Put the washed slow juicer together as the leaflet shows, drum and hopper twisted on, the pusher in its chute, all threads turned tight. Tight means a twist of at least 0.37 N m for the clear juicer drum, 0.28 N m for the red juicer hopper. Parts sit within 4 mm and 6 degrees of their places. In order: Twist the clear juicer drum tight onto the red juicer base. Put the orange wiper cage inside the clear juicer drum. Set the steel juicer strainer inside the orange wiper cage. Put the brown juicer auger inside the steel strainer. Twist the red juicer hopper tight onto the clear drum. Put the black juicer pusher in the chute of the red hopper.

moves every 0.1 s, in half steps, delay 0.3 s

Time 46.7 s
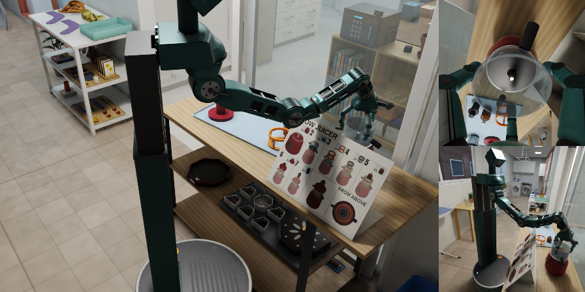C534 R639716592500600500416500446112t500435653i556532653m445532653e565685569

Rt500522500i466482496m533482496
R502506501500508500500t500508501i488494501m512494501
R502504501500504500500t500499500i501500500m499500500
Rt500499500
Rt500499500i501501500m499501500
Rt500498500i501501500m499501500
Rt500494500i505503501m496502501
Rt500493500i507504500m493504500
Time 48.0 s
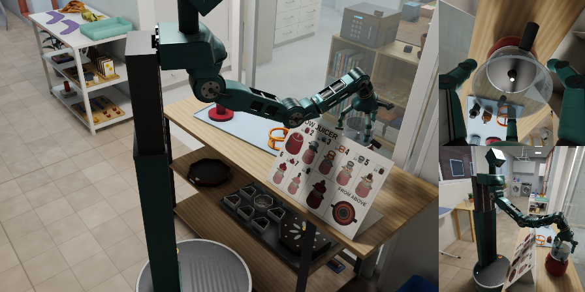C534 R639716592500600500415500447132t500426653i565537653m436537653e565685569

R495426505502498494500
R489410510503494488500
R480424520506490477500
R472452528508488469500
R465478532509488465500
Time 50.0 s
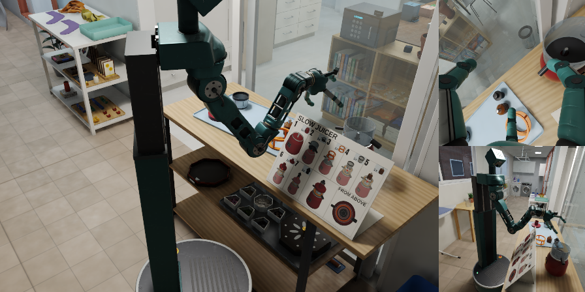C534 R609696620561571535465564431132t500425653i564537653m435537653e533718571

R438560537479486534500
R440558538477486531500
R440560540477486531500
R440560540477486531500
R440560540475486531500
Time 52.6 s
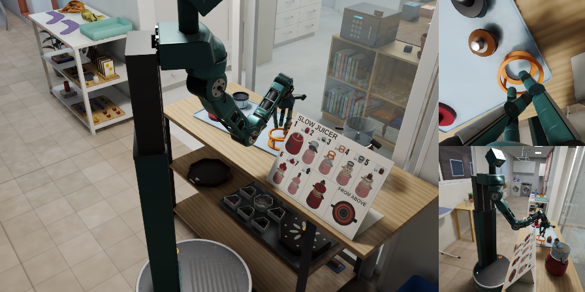C534 R572740642500600500469500405036t500534636i519511662m481511663e525717586

R501546498
R500534500
R500518500
R500506500
hold
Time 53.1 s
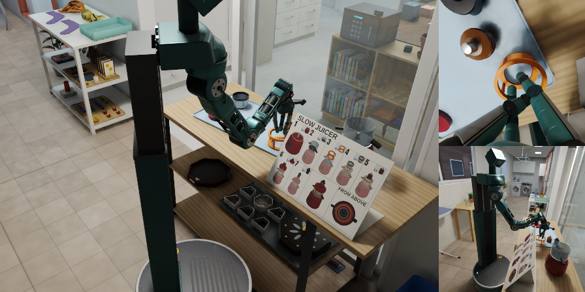C534 R572746642500600500469500405031t500535635i516509662m484509662e524719584

hold
hold
hold
R500500500
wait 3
Ri508505501m492505500
hold
Ri508505500m492505500
Ri510506500m484509502
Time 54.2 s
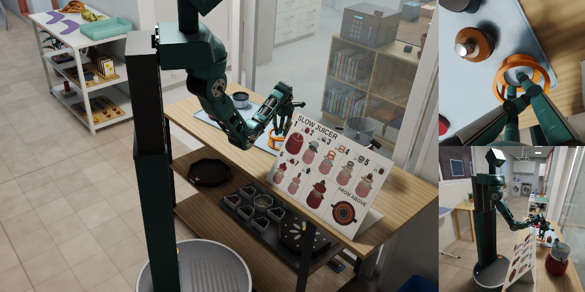C534 R572749642500600500469500405031t500535635i516509662m484509662e523719584

Ri515509501m480511502
Ri518510501m480511501
Ri518510500m484509499
Ri515509499m487507498
Ri516509499
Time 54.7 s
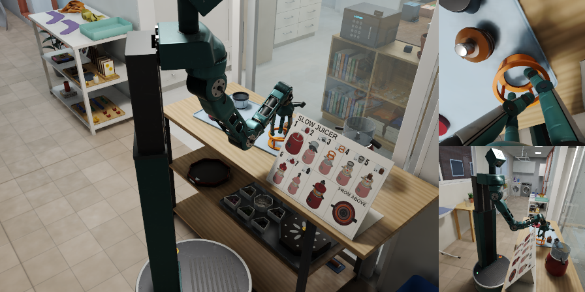C534 R572749642500600500469500405060t500535635i533519663m463521664e523719584

Ri516509498m485509498
Ri516509498m481511498
hold
R498500499i520512498m480512498
R498488499i520512498m480512497
R500472500
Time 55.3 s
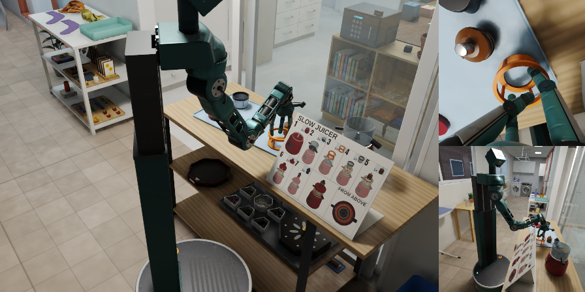C534 R572749642500600500469500405063t500535635i536521663m463522663e523719584

R502446501
R502428499
R510408494500504500500
R524396488499506502500
R544398476499510502500
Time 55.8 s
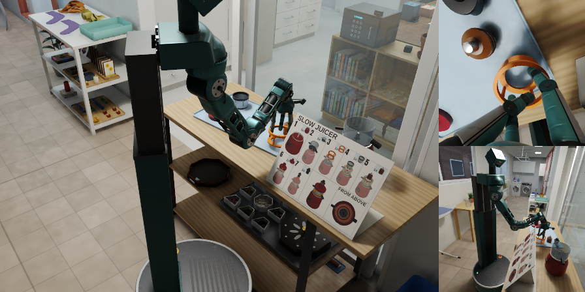C534 R572745642500600500469500405065t500535635i536521663m460523664e524718585

R560408468499514502500
R570416461500518500500
R577418459500520500500
R577420459500520500500
R577422459498520499500
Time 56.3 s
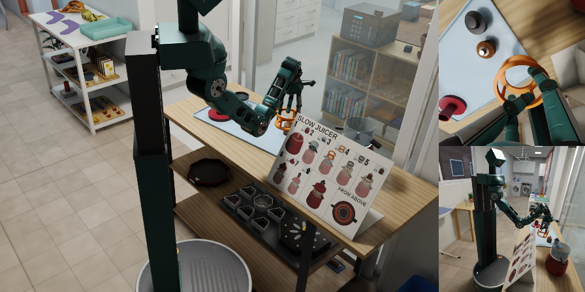C534 R580719638500600500462500407065t500535635i537521663m461523664e537707591

R580424457498520499500
R580426455500520500500
R581434451501520498500
R587440447501522498500
R588454441500524500500
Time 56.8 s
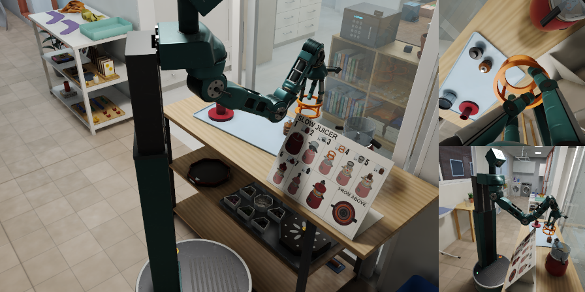C534 R600698627500600500446500416065t500535635i537521663m461523664e553690590

R592468435500524500500
R591490429501524498500
R588508426501524498500
R580528426499522498500
R572540432499520498500
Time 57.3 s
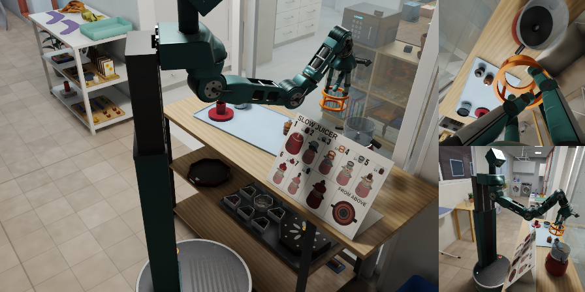C534 R622684613499600500431499428065t500535635i537521663m461523664e566672583

R553540450501514498500
R533530468501510498500
R516518486
hold
R500502500
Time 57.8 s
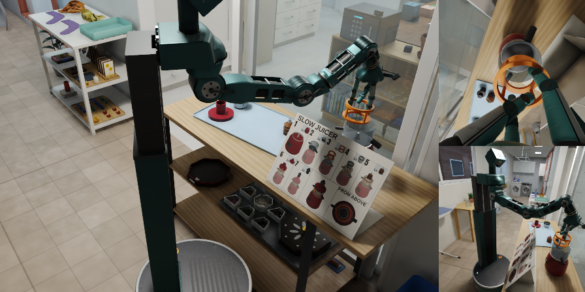C534 R640689597499600500420499441065t500535635i537521663m461523664e572665572

hold
R500504500
R504516501
R508530502
R506544502
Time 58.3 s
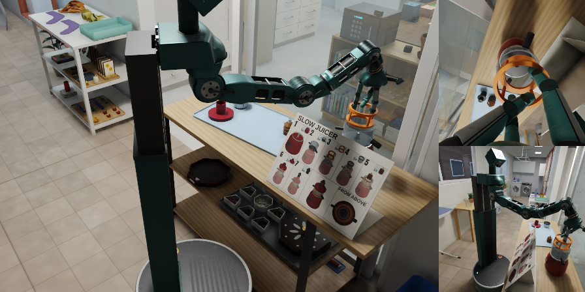C534 R643692594500600500418500443065t500535635i537521663m461523664e572665571

R499550502
R496552501
R496550499501500498500
R496550499
R498546499
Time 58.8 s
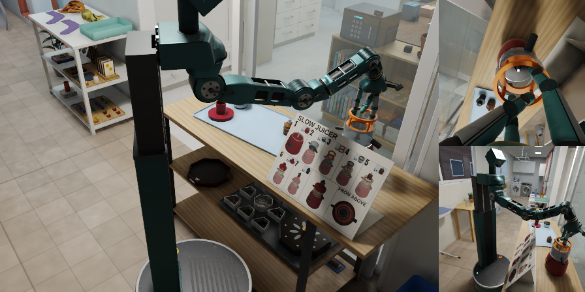C534 R644700594500600500418499443065t500535635i537521663m461523664e571669571

R498536499
R498524499
R500512500
R500510500
hold
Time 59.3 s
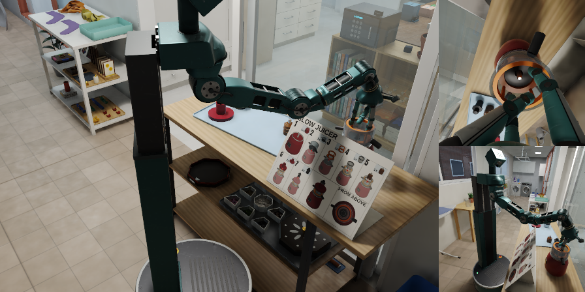C534 R643711594500600500418500443065t500535635i537521663m461523664e568677570

hold
Ri473484497m518489499
R500508500i470483496m521488498
R500494500i473485497m525486497
R501474498i492495499m510494498
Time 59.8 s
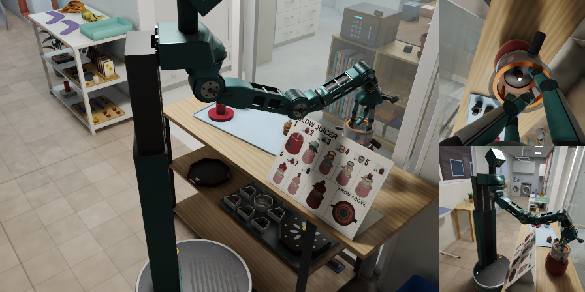C534 R643712594501600499418500443065t500535635i537521663m461523664e568677571

R500458500i502501501m498501500
R500452500i504502501m495503501
R500458500
R500472500m495503501
R500486500
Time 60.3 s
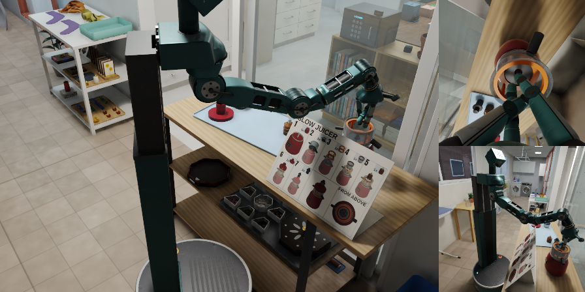C534 R643708594500600500418500443026t500535635i513507661m488507661e569675570

hold
hold
hold
R500502500t500495505i503502501m492505502
Rt500469520i518510502m478513503
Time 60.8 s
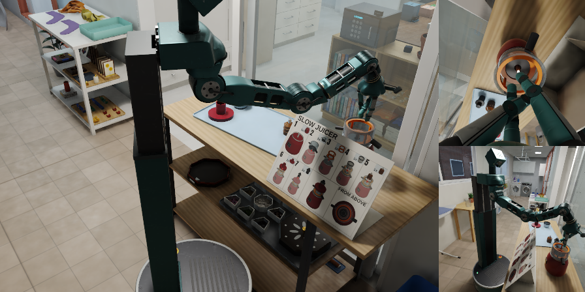C534 R643701594500600500418500443028t500535635i515509662m488507661e570671571

Rt500437526i538522498m465520500
Rt500411518i543525494m452527493
Rt500412501i538522491m457525489
Rt500433491i527516490
Rt500469490m484509492
Rt500488494
